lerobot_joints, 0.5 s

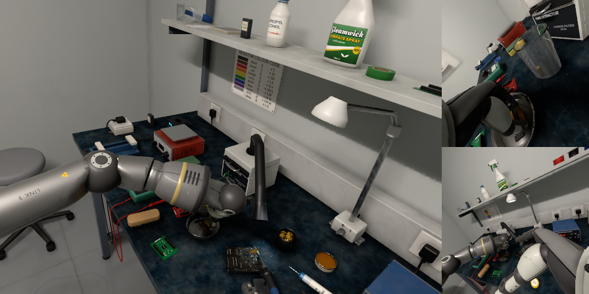R joints 81 65 -3 131 -77 70 -96, 519 -162 356, -4 90 -44, 100 4 -2, 81, tips 13 -10 103, 18 89 104, 3 90 105, -11 90 102, -24 88 86. L joints 125 16 -114 57 -101 99 -50, 788 200 27, 0 1 -100, 1 -100 -1, 16, tips 12 -19 105, 13 -59 106, 6 -37 62, -8 -34 55, -18 -33 50. Torso joints 142. Camera 410 -266 646, 56 66 -50, 80 -60 10
{"right_j1.pos": 80.5, "right_j2.pos": 65.2, "right_j3.pos": -2.9, "right_j4.pos": 131.1, "right_j5.pos": -76.7, "right_j6.pos": 69.9, "right_j7.pos": -96.4, "right_grip.pos": 100, "right_thumb_x.pos": 12.5, "right_thumb_y.pos": -10.3, "right_thumb_z.pos": 103.3, "right_index_x.pos": 17.8, "right_index_y.pos": 89.0, "right_index_z.pos": 104.3, "right_middle_x.pos": 3.3, "right_middle_y.pos": 89.6, "right_middle_z.pos": 105.3, "right_ring_x.pos": -10.6, "right_ring_y.pos": 89.9, "right_ring_z.pos": 102.2, "right_little_x.pos": -23.7, "right_little_y.pos": 87.8, "right_little_z.pos": 85.8, "left_j1.pos": 125.0, "left_j2.pos": 15.8, "left_j3.pos": -114.2, "left_j4.pos": 56.6, "left_j5.pos": -101.5, "left_j6.pos": 98.6, "left_j7.pos": -50.3, "left_grip.pos": 20, "left_thumb_x.pos": 12.2, "left_thumb_y.pos": -18.8, "left_thumb_z.pos": 104.7, "left_index_x.pos": 12.5, "left_index_y.pos": -59.0, "left_index_z.pos": 105.8, "left_middle_x.pos": 5.6, "left_middle_y.pos": -36.5, "left_middle_z.pos": 62.2, "left_ring_x.pos": -8.3, "left_ring_y.pos": -33.9, "left_ring_z.pos": 55.3, "left_little_x.pos": -18.4, "left_little_y.pos": -32.5, "left_little_z.pos": 50.2, "t1.pos": 142.2}

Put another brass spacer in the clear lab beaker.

{"right_j1.pos": 80.7, "right_j2.pos": 65.3, "right_j3.pos": -2.8, "right_j4.pos": 131.1, "right_j5.pos": -76.5, "right_j6.pos": 69.9, "right_j7.pos": -96.3, "right_grip.pos": 100, "right_thumb_x.pos": 12.5, "right_thumb_y.pos": -10.3, "right_thumb_z.pos": 103.3, "right_index_x.pos": 17.8, "right_index_y.pos": 89.0, "right_index_z.pos": 104.3, "right_middle_x.pos": 3.3, "right_middle_y.pos": 89.6, "right_middle_z.pos": 105.3, "right_ring_x.pos": -10.6, "right_ring_y.pos": 89.9, "right_ring_z.pos": 102.2, "right_little_x.pos": -23.7, "right_little_y.pos": 87.8, "right_little_z.pos": 85.8, "left_j1.pos": 125.9, "left_j2.pos": 16.1, "left_j3.pos": -114.0, "left_j4.pos": 57.2, "left_j5.pos": -101.2, "left_j6.pos": 99.3, "left_j7.pos": -50.5, "left_grip.pos": 15, "left_thumb_x.pos": 12.3, "left_thumb_y.pos": -21.4, "left_thumb_z.pos": 103.6, "left_index_x.pos": 12.7, "left_index_y.pos": -55.3, "left_index_z.pos": 104.6, "left_middle_x.pos": 5.6, "left_middle_y.pos": -36.6, "left_middle_z.pos": 60.2, "left_ring_x.pos": -8.3, "left_ring_y.pos": -33.9, "left_ring_z.pos": 53.3, "left_little_x.pos": -17.3, "left_little_y.pos": -33.5, "left_little_z.pos": 48.2, "t1.pos": 141.9}
